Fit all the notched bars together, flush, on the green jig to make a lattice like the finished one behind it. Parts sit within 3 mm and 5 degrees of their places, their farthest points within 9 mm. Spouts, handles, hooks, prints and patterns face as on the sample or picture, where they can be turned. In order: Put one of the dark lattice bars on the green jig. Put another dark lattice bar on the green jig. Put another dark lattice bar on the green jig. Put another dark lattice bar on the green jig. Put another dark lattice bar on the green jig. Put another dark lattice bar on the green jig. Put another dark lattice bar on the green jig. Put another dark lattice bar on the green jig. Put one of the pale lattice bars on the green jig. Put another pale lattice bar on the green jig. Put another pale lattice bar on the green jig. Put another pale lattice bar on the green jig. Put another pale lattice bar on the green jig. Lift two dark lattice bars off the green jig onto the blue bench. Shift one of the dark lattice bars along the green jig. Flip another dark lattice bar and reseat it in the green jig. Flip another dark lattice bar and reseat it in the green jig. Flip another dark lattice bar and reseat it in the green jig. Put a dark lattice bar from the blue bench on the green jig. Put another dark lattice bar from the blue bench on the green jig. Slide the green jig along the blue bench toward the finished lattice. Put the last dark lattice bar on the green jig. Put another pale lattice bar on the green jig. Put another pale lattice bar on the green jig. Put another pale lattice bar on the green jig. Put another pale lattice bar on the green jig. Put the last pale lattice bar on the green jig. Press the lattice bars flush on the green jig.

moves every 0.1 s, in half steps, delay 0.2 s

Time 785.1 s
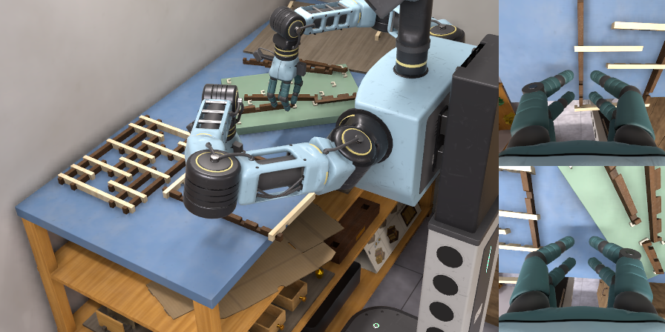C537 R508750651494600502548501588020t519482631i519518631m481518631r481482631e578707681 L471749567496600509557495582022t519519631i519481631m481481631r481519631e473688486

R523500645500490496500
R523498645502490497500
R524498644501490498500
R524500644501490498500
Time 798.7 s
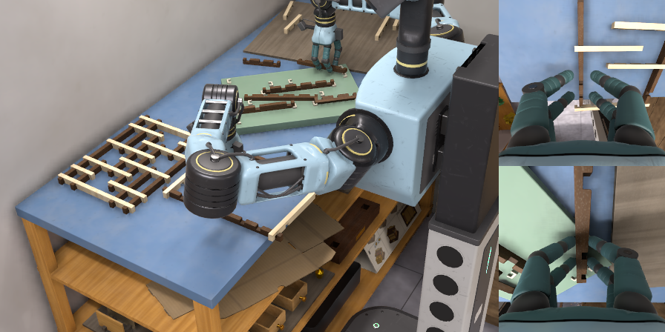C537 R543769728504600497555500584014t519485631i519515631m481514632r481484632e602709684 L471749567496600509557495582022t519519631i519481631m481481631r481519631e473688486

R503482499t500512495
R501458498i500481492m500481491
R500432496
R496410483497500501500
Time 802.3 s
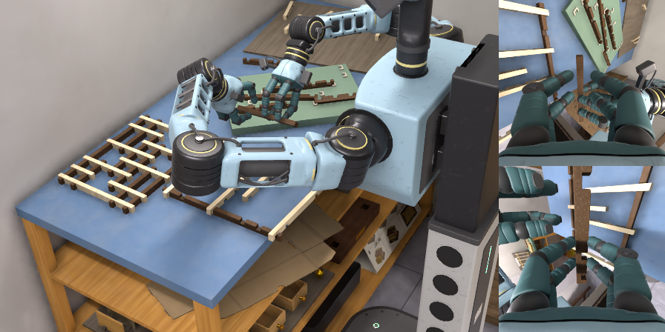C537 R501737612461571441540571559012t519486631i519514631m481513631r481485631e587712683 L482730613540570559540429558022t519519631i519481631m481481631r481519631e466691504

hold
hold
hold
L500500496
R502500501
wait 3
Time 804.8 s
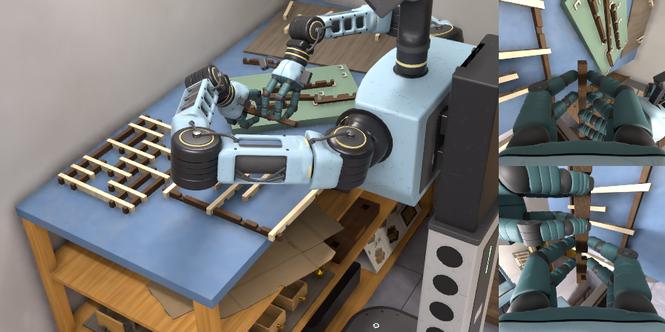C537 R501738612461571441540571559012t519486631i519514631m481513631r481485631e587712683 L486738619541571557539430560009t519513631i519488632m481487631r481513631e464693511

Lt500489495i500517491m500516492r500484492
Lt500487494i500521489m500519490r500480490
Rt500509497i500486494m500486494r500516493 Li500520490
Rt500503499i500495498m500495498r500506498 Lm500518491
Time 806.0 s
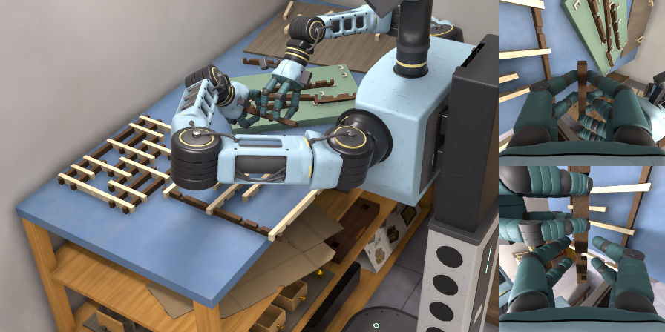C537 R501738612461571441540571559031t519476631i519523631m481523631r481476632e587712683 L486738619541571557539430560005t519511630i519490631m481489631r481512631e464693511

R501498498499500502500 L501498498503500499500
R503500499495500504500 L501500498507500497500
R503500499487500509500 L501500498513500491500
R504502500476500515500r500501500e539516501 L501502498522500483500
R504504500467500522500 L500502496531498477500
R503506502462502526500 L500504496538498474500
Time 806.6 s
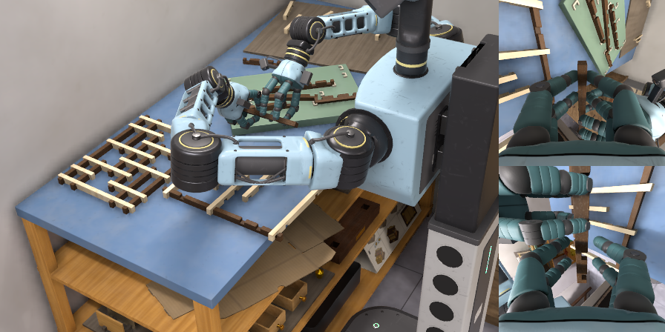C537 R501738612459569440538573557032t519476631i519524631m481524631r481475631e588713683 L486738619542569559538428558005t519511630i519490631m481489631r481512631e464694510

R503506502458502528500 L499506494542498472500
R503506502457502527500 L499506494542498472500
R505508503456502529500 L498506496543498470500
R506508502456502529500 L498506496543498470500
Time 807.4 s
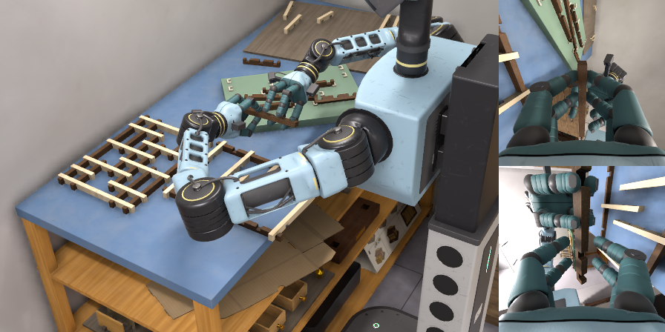C537 R502738612446525419515597520032t519476631i519524631m481524631r481476631e604726680 L486739618555526579513404523005t519511630i519490631m481489631r481512631e467716499

R504504498476502515500 L499504497525498483500
hold
hold
R503500499
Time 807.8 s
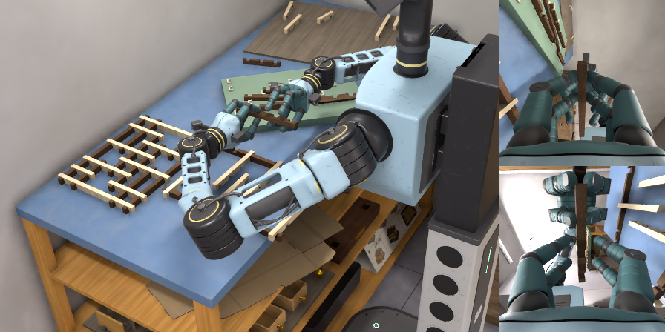C537 R502739612444503417504600501032t519476631i519524631m481524631r481476631e607735675 L486739618557504582501400505005t519511630i519490631m481489631r481512631e470725499

Rt500505500i500495500m500494500r500506500
hold
Rt500505500r500506500 L503498499
Rt500505500i500495500m500494500r500506500
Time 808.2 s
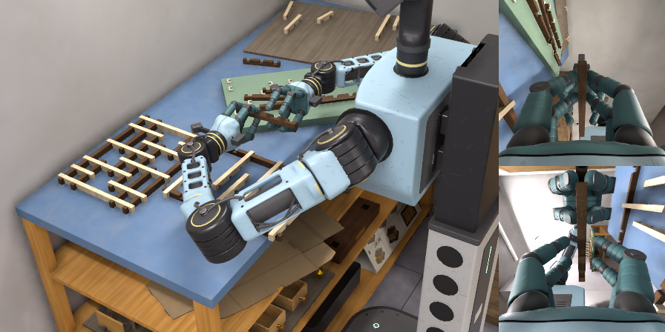C537 R502739612444500417501600498031t519477631i519523631m481524631r481477631e608737674 L486739618556500583498400502005t519511630i519490631m481489631r481512631e471727499

Rt500505500i500495500m500494500r500506500
Rt500505500m500494500r500506500
Rt500505500i500495500m500494500r500506500
Rt500505500i500495500m500494500r500506500
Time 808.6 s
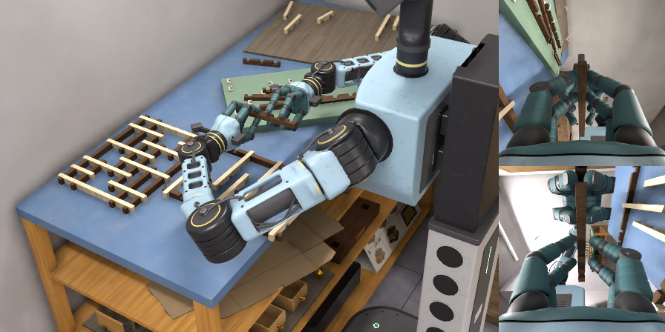C537 R502739612444500417501600498018t519483631i519517631m481516631r481484631e608737674 L486739618556500583498400502005t519511630i519490631m481489631r481512631e471727499

Rt500505500m500497500r500501499
Rt500500499i500495500m500499499
Rt500504498i500495498m500493497r500508497
Rt500508496i500488495m500485494r500516494
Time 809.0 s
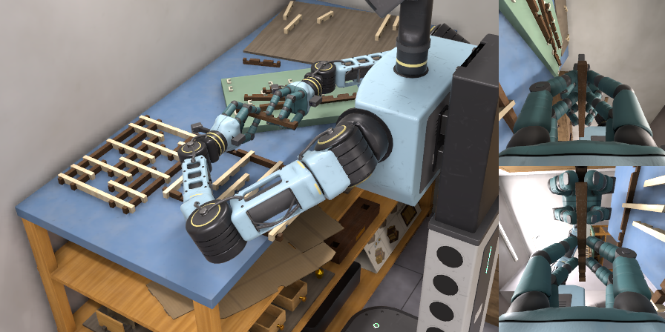C537 R502739612444500417501600499009t519488632i519513631m481513632r481487632e608737674 L486739618556500583498400502005t519511630i519490631m481489631r481511631e471727499

Rt500514494i500483491m500479490r500523490
Ri500482491r500522489
Lt500491497i500515493m500514494r500486494
Rm500479490 Lt500497499i500505498m500505498r500495498
Rr500521490 Lt500501500i500499500m500499500r500501500
Lt500503500i500497500m500497500r500503500
Lt500505500i500495500m500495500r500505500
Lt500507500i500492500m500493500r500507500
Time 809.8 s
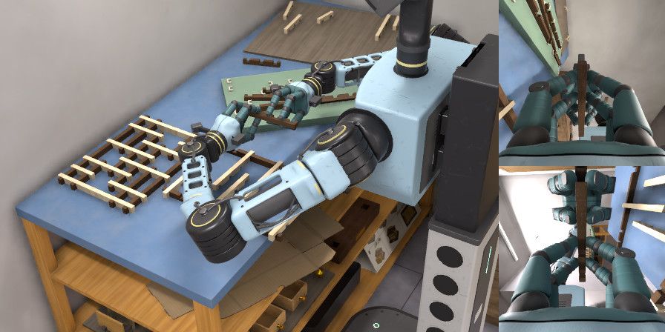C537 R502739612444500417501600499006t519489630i519511631m481511631r481489631e608737674 L486739618556500583498400502008t519512631i519488631m481487631r481513631e471727499

Lr500505500
Lt500503500i500496500m500497500
L499500497m500499500
L494500487
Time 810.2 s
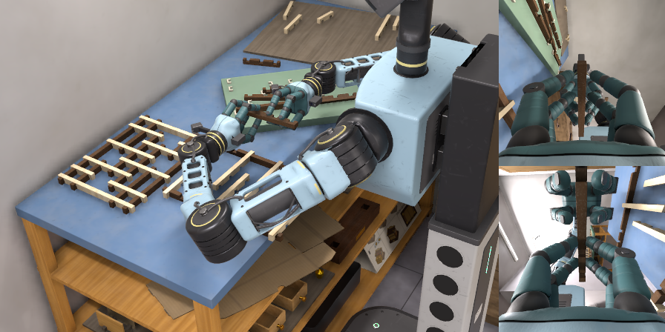C537 R502739612444500417501600498006t519489630i519511631m481511631r481489631e608737674 L486739618556500583498400502022t519519631i519481631m481481631r481519631e471727499

L484498473
L469498449
L457498434
L465498444
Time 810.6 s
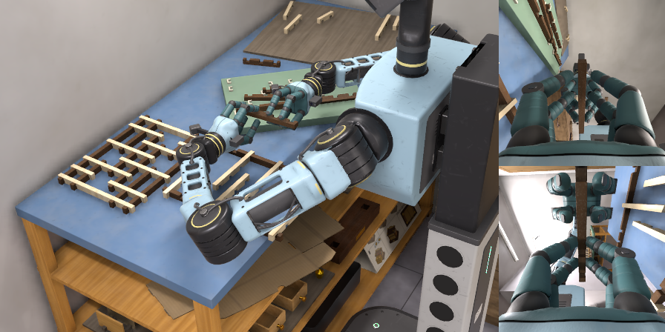C537 R502739612444500417501600498006t519489630i519511631m481511631r481489631e608737674 L484739616556500583498400502023t519519631i519480631m481481631r481519631e471726498

L479498465
L493498486
hold
hold
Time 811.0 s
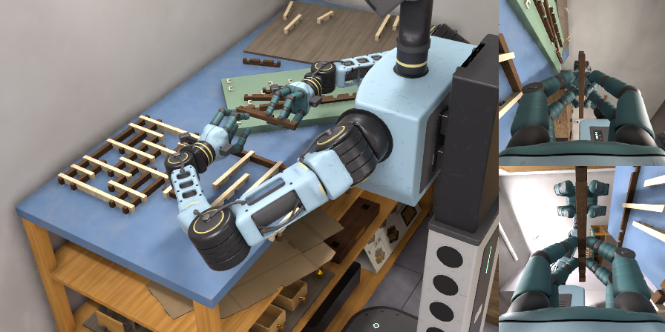C537 R502739611444500417502600499006t519489630i519511631m481511631r481489631e608737674 L479739608556500583498400502023t519519631i519480631m481481631r481519631e473724492

hold
R504498505503498499500 L500500496495500504500t500501500m500499500r500501500
R506498513508496495500 L501498491490500508500
R512498529515492491500 L500496486480500516500
R518496547523488486500 L500494478472500522500
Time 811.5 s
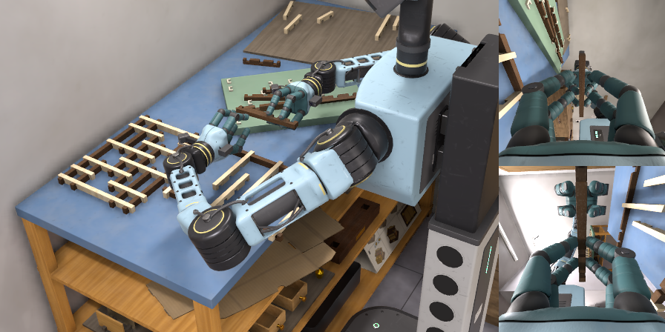C537 R502739612444500417502600499006t519489630i519511631m481511631r481489631e608737674 L479739608556502583499400503023t519520631i519480631m481480631r481519631e473724491

R527496569532484483500 L496496469463498528500
R534494588537480479500 L494494461459498531500
R537494605542478479500 L492494450458498532500
R542494612545478479500 L490494441457498534500
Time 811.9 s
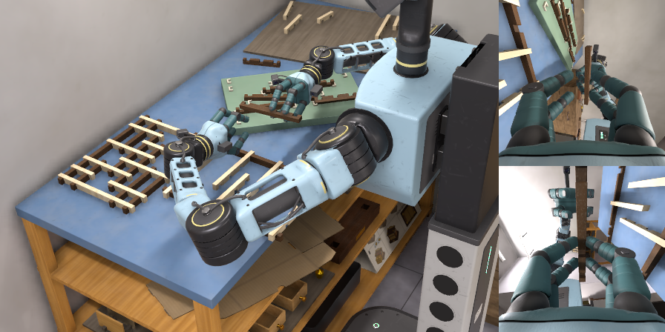C537 R505739619450515415509599512006t519489630i519511631m481511631r481489631e608731677 L478739604555521581510402518024t519520631i519480631m481480631r481520631e472718488

R543494618543478480500 L489494436457498534500
R545494619545478481500 L488494430457498534500
R544494621547476482500 L487496428457498534500
R544494621547476482500 L486496425455500533500
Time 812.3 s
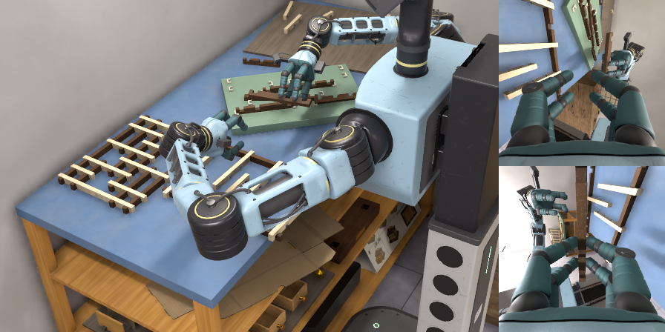C537 R512739637463539416516592535006t519489630i519511631m481511631r481489631e609722680 L476739595547548574527412539024t519520631i519480631m481480631r481520631e474709482

R544496621549476484500 L487496428455500533500
R545496619547476485500t500511495i500482490 L488496430455500533500
R545496619548476488500 L491496437455498533500
R546496617550476489500 L493496441457498534500
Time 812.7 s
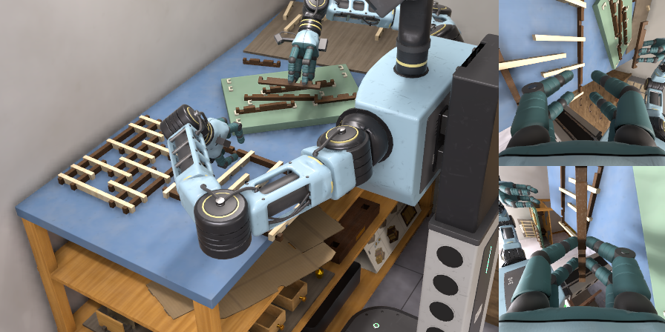C537 R519739656477561425518579559006t519489630i519511631m481511631r481489631e606717682 L474739584536571560541430558024t519520631i519480631m481480631r481520631e476704478

R546496617550476492500e479466508 L493500448456498536500
R546498617550476492500 L494506454454500535500
R546504617549476494500 L497520460455500533500e482484529
R546514617551478495500 L498532466455500533500
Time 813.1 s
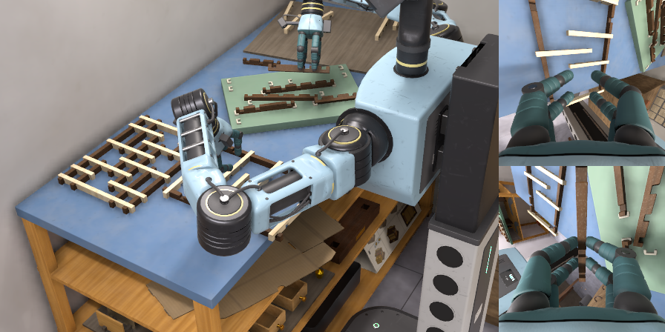C537 R526739675489580441513561578006t519489630i519511630m481511631r481489631e603713683 L472739574521588542550453573024t519520631i519480631m481480631r481520631e477701477

R545528615550478496500 L498542473459500531500
R543544611552476497500 L500544478464500527500
R540560601550476499500 L501538484473500520500
R536574592551476502500 L500528488480500516500
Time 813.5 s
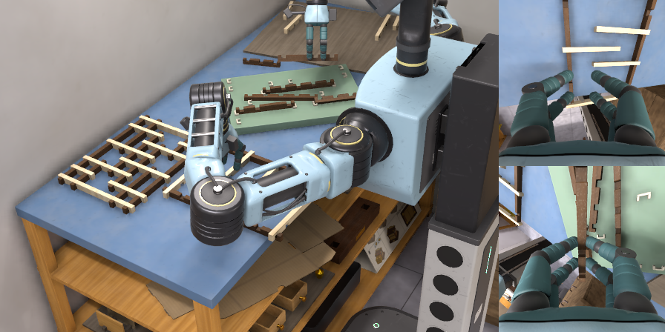C537 R533742694497592462505538592006t519489630i519511630m481511631r481489631e602709684 L471745569504598520556481581024t519520631i519480631m481480631r481520631e474699481

R531582574547478501500
R525582561543480504500
R520574543534484503500 L502502497
R514564530524488503500
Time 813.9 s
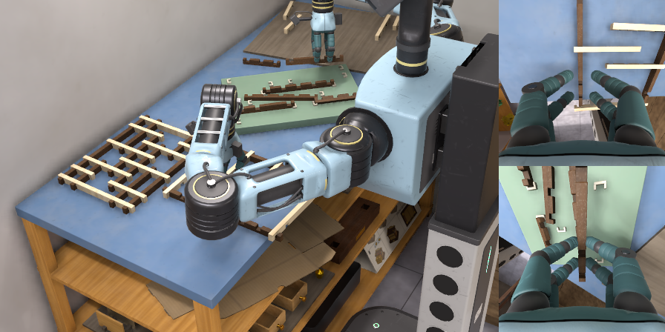C537 R538753708500599486493514599006t519489630i519511630m481511631r481489631e606709683 L470749567496599510557494582024t519520631i519480631m481480631r481520631e472699485

R508548517515492502500
R505534508
R503520502
R503510499
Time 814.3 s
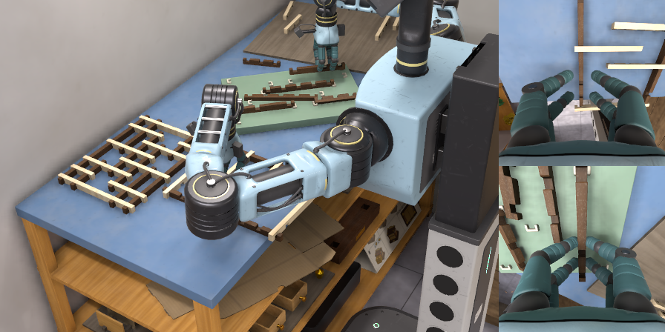C537 R540763714499600499487501599006t519489630i519511630m481511631r481489631e610710683 L471749567496599510557494582024t519520631i519480631m481480631r481520631e472700485

R501504498
hold
hold
hold
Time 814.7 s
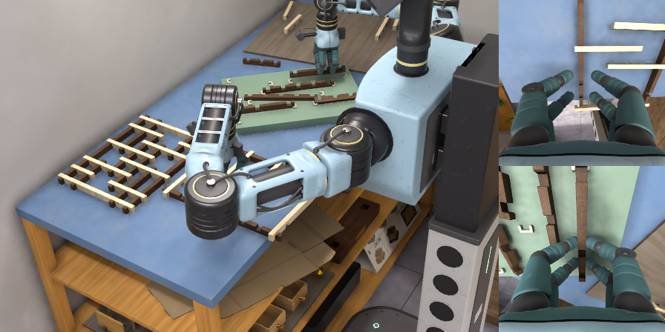C537 R540765714499600500487500599006t519489630i519511630m481511631r481489631e611711682 L471749567496599510557494582024t519520631i519480631m481480631r481520631e472700485

R501504498
R502508497503500499500
R502512497
R502514497
R501514498
R501512498
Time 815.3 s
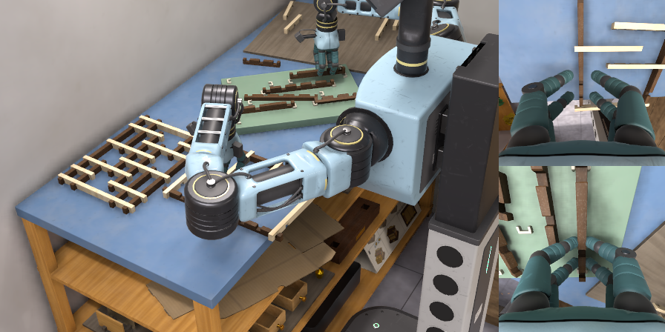C537 R540766714499600500487499599006t519489630i519511630m481511631r481489631e611711682 L471749567496599510557494582024t519520631i519480631m481480631r481520631e472700485

R501510498
R501506498t500508497i500486494m500484493r500516493
Rt500503499i500495498m500494498r500506498
Rt500499500i500501500m500501500r500499500
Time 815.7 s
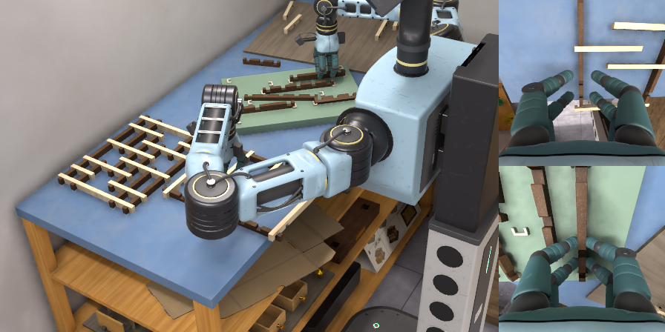C537 R541768714499600501487499599006t519489630i519511630m481511631r481489631e611712682 L471749567496599510557494582024t519520631i519480631m481480631r481520631e472700485

Rt500497500i500503500m500503500r500497500
Rt500495500i500505500m500505500r500495500
R501500498
Ri500502500m500504500r500495500
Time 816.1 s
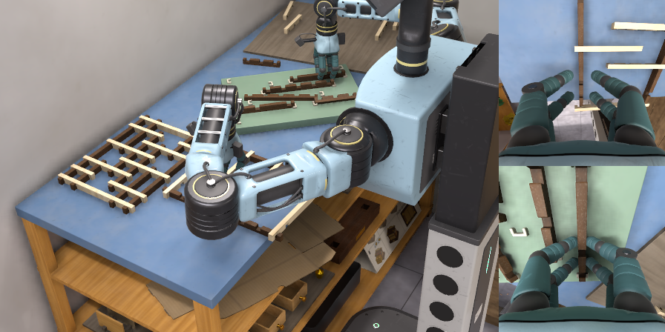C537 R541769714499600501487499599010t519487631i519514631m481513632r481487632e611712682 L471749567496599510557494582024t519520631i519480631m481480631r481520631e472700485

Ri500501500r500497499
Rt500499500
Ri500501500
hold
Rm500500499
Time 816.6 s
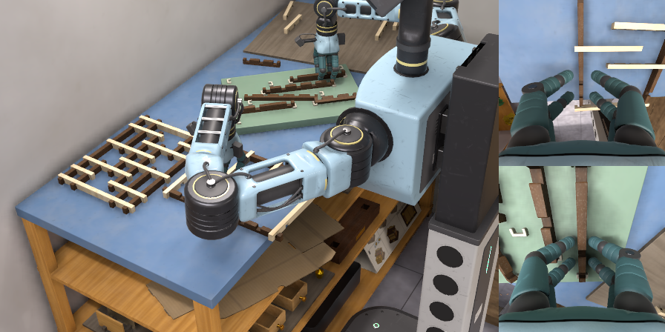C537 R541769714499600501487499599019t519483631i519518631m481518631r481482631e611712682 L471749567496599510557494582024t519520631i519480631m481480631r481520631e472700485

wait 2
R501490498
R501482498
R501472498
R499466497
R495468490
R486476481498504499500t500496500i500503500m500503500r500497500
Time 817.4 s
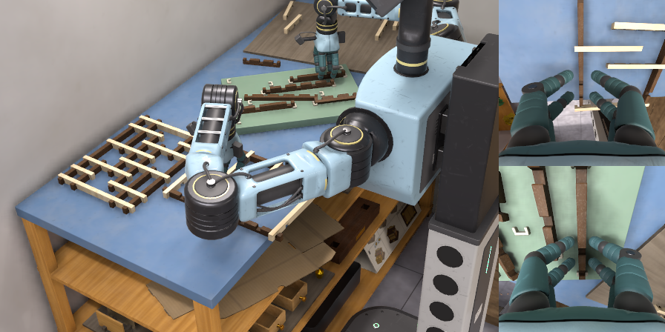C537 R541767714499600501487499599019t519483631i519518631m481518631r481482631e611711682 L471749567496599510557494582024t519520631i519480631m481480631r481520631e472700485

R470486464498508499500
R454492449498512499500
R437496428500518500500
R425498416500520500500
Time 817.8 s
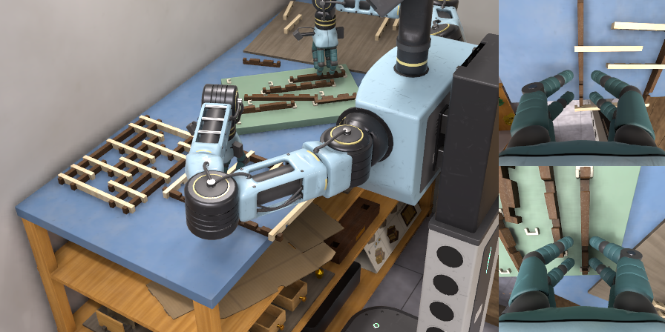C537 R539763712499600500488500599023t519480631i519519631m481520631r481480631e610711683 L471749567496599510557494582024t519520631i519480631m481480631r481520631e472700485

R422498410500522500500
R423498413500522500500
R432498421500520500500
R443498433500518500500
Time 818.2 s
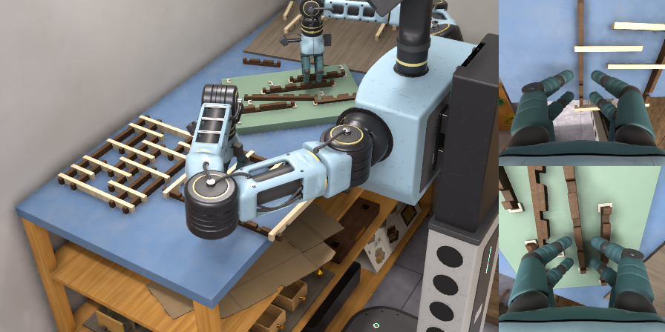C537 R528763701500600500498500600026t519479631i519521631m481521631r481479631e602713683 L471749567496599510557494582024t519520631i519480631m481480631r481520631e472700485

R457500449500514500500
R470502464
R483502478
R491502487
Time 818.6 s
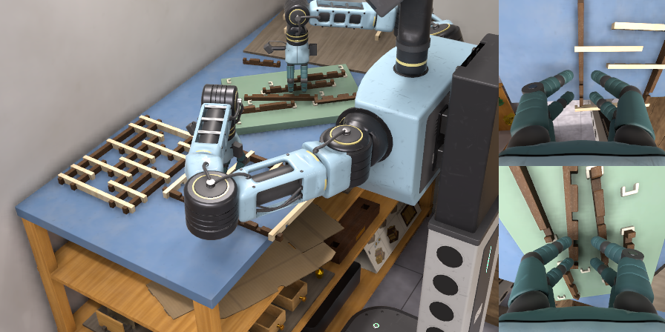C537 R518763690500600501508499600026t519479631i519521631m481521631r481479631e594716683 L470749567496599510557494582024t519520631i519480631m481480631r481520631e472700485

R497500493500502500500
R499500497
hold
hold
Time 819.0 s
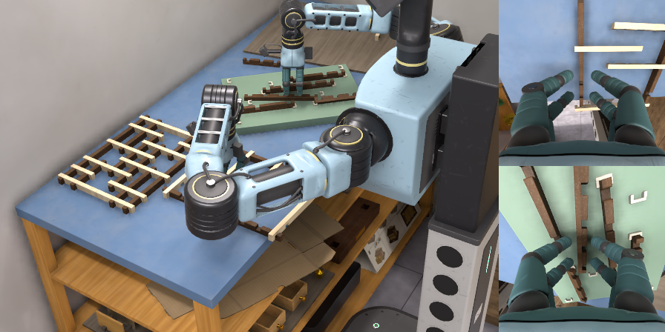C537 R516763687500600501510499599026t519479631i519521631m481521631r481479631e591716682 L470749567496599510557494582024t519520631i519480631m481480631r481520631e472700485

R501510498499500502500 Lt500499500i500502500m500502500r500499500
R501520498 Li500500499m500501500
R503530499
R502532501 Li500499500
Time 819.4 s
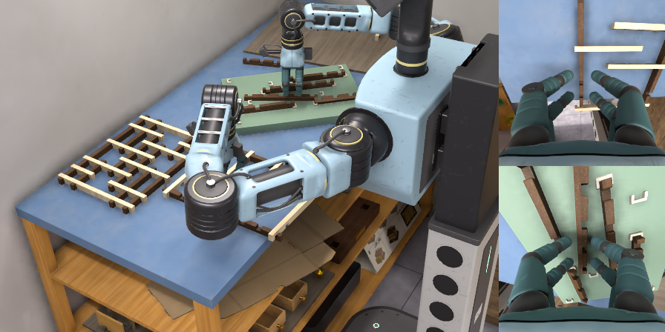C537 R515764687500600500511500599026t519479631i519521631m481521631r481479631e591716682 L470749567496599510557494582023t519520631i519481631m481480631r481520631e472700485

R501530498
R501524498
hold
hold
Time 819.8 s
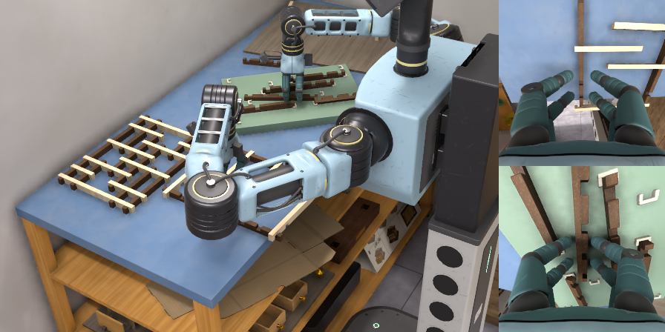C537 R515769687500600500511500599026t519479631i519521631m481521631r481479631e592718682 L470749567496599510557494582023t519520631i519480631m481481631r481519631e472700485

Rt500504500i500496500m500496500r500504500
hold
Rt500504500
Rt500504500i500496500m500496500r500504500
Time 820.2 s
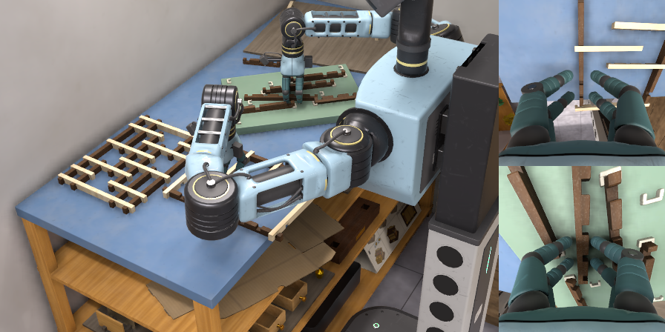C537 R515770687500600500511500599023t519480631i519519631m481520631r481479631e592718682 L471749567496599510557494582023t519520631i519480631m481481631r481519631e472699485

Rt500504500i500496500m500496500r500504500
Rt500504500m500496500r500504500
Rt500499500i500501500m500496500r500505500
Rm500496500
Rm500501500r500505500
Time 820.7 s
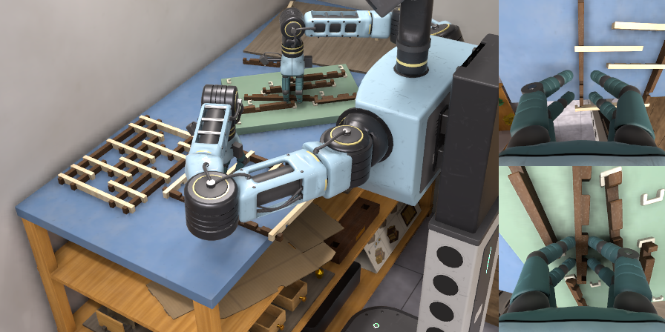C537 R515770687500600500511500599015t519485631i519516631m481516631r481483631e592718682 L470749567496599510557494582023t519520631i519480631m481481631r481519631e472700485

Rt500504499i500494498m500496498r500505498
Rt500509497i500487495m500488495r500512495
Rt500513495i500480492m500481492r500518492
Rt500513495m500481492r500518492
R503496499
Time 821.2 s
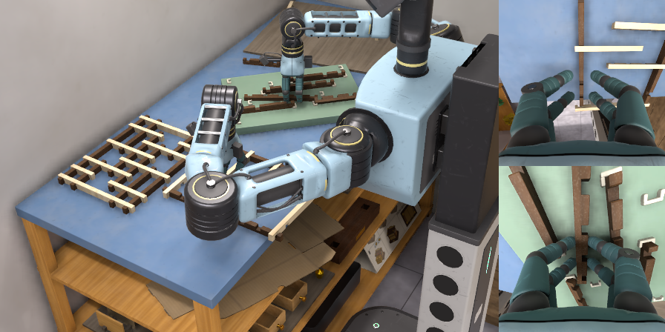C537 R515770687500600500511500599014t519485631i519515630m481515630r481485631e591719682 L470749567496599510557494582023t519520631i519480631m481481631r481519631e472700485

R503486499
R503464499
R501442498499500502500
R500420488496502500500
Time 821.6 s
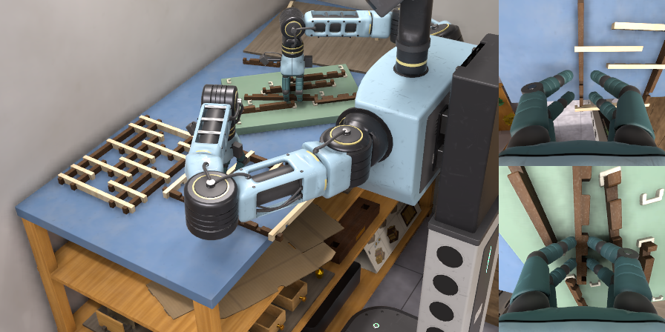C537 R515769687500600500511500599012t519486630i519514630m481514630r481485630e592718682 L470749567496599510557494582023t519520631i519480631m481481631r481519631e472700485

R499406476492504502500
R496396455485508502500
R493396434479512503500
R491404411472516503500
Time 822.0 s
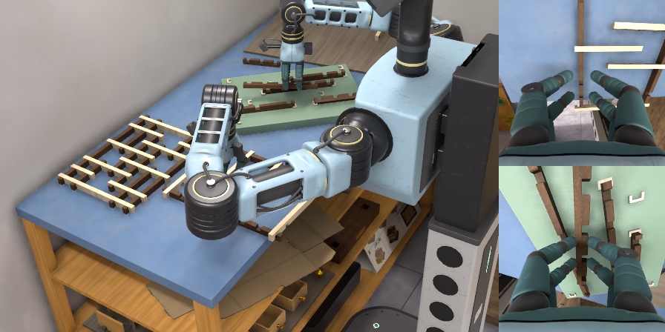C537 R515757685499600498512502599012t519486630i519514630m481514630r481485630e591715682 L471749567496599510557494582023t519520631i519480631m481481631r481519631e472700485

R488416393468520506500
R486434377465522506500
R486450370464522508500 L502498501
R486468365463522510500e492510497 L505488508504500498500
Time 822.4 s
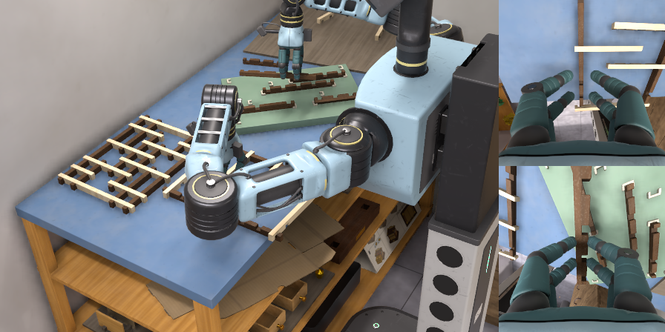C537 R513743671496599484520516597012t519486630i519514630m481514630r481485630e588712683 L470749567496599510557494582023t519520631i519480631m481481631r481519631e472700485

R486482363463522510500 L509474520508500491500
R486492363462522511500 L517448540517500485500
R486498363462522511500 L524426563527500477500
R485500364463522514500 L532416587534502472500e485480535
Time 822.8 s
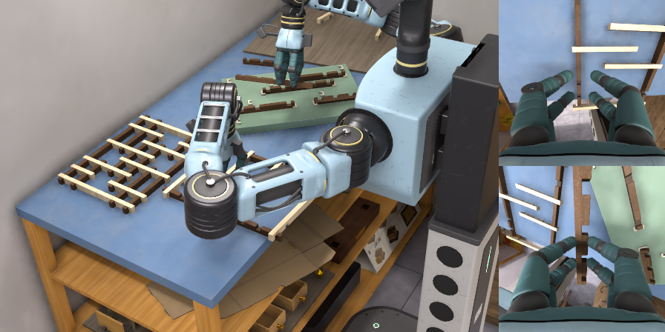C537 R510738651488594468530534589012t519486630i519514630m481514630r481485630e587714682 L471747568498599512557491582023t519519631i519480631m481481631r481519631e471699486

R486500365463524514500 L540418609539502468500
R488500374463524517500 L544434621540502467500
R491500385466522516500 L544452623542502465500
R493500400469518516500 L543472618542502465500
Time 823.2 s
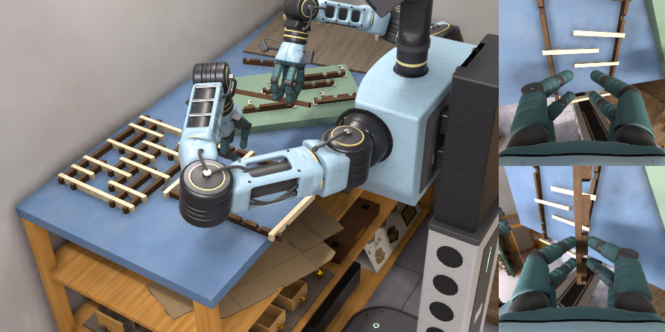C537 R507737630477585453537552577012t519486630i519514630m481514630r481485630e586718681 L476735582513595528554470578023t519519631i519480631m481481631r481519631e469697490

R495500416474516514500 L539488606542502465500
R496500436478512512500 L534496588539500468500
R497500453485510509500 L527500572534500472500
R498498470 L520500551527500480500
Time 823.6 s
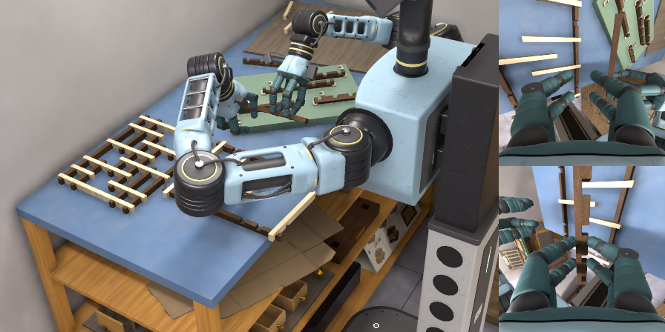C537 R505737614465575444540566564012t519486630i519514630m481514630r481485630e587723680 L483730601530583547547445568023t519519631i519480631m481481631r481519631e466699499

R499500483495504504500 L513502535519500486500
L507502519513500491500
hold
L503500502
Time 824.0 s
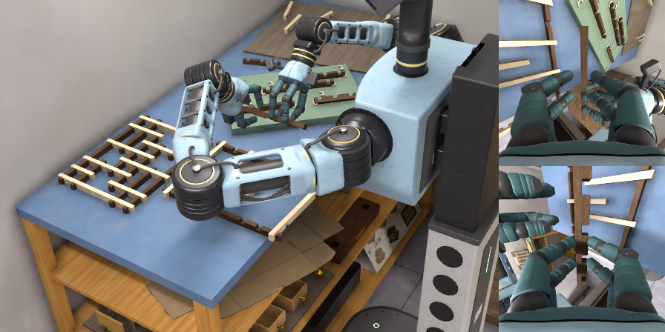C537 R505737610461571442540570559012t519486630i519514630m481514630r481485630e587725679 L486730609539572557540431560023t519519631i519480631m481481631r481519631e465703502

Ri500481492r500517493
hold
hold
L507510507498500499500
L512522515497502498500
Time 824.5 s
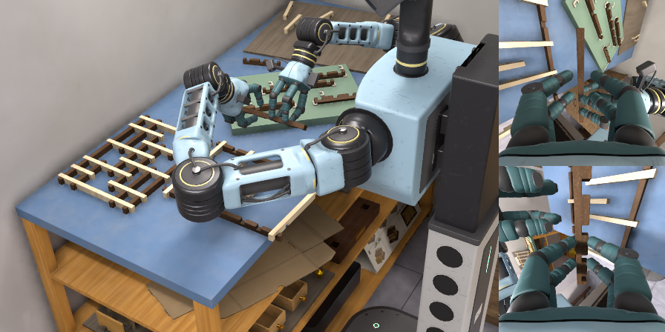C537 R505737609460571441539571559012t519486630i519514630m481514630r481485630e587725679 L486730610540570559539429558023t519519631i519480631m481481631r481519631e465704502

L518532524
L522536528
L522532526
L519526519
